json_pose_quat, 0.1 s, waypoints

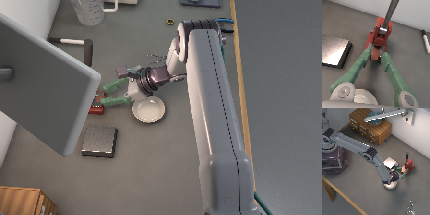R 498 -141 50, 57 59 -57, 72 -70 -2, 27. Camera 74 86 740, 37 -38 -85, -67 -74 5
{"arm": {"position": [0.498, -0.141, 0.050], "rotation": [0.186, -0.819, -0.341, -0.423], "gripper": 0.027}}

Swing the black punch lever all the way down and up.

{"arm": {"position": [0.492, -0.145, 0.103], "rotation": [0.187, -0.820, -0.338, -0.421], "gripper": 0.045}}
